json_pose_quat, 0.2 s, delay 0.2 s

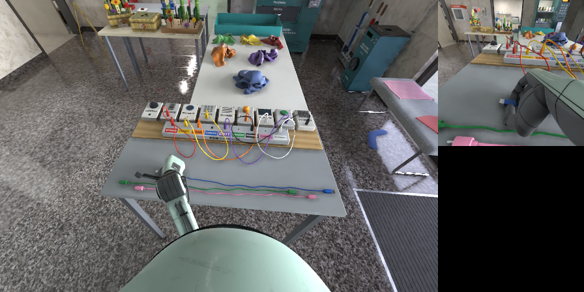R 485 290 -2, 10 53 -84, 98 -18 0, 1, tips 23 40 128, 25 68 131, 8 53 81, -13 49 73. Base. Camera 106 8 678, 63 7 -77, 11 -99 0
{"arm": {"position": [0.485, 0.290, -0.002], "rotation": [0.179, -0.738, -0.614, -0.216], "gripper": 0.001, "thumb": [0.023, 0.040, 0.128], "index": [0.025, 0.068, 0.131], "middle": [0.008, 0.053, 0.081], "ring": [-0.013, 0.049, 0.073]}, "base": [0.000, 0.000, 0.000]}

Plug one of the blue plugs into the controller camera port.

{"arm": {"position": [0.502, 0.267, 0.036], "rotation": [0.123, -0.746, -0.632, -0.168], "gripper": 0.000, "thumb": [0.022, 0.047, 0.125], "index": [0.026, 0.060, 0.127], "middle": [0.008, 0.054, 0.076], "ring": [-0.013, 0.050, 0.069]}}
